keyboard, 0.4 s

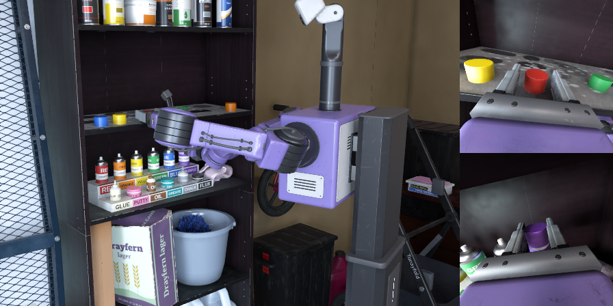R -181 392 1966, -65 -12 75, 76 0 65, 41. L -272 247 1702, -65 -7 76, 76 0 65, 63. Base. Camera 1422, 0 22 98, 100 0 0

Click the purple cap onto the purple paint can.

R> f5 s1 x12
